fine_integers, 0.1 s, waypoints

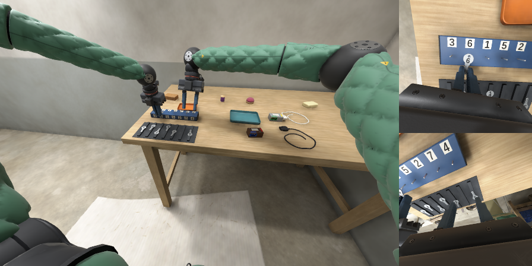R 680 208 109, -37 2 -93, -6 -100 0, 45. L 693 392 41, 16 0 -99, -7 -100 -1, 7. Camera 127 20 405, 76 19 -62, 24 -97 0
67955,20753,10857,-30714,967,5973,4478,69294,39206,4118,-31286,1046,-2457,748

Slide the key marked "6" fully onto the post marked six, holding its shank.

67903,20725,10844,-30723,1065,6015,4478,69304,39188,4144,-31308,1060,-2370,2981
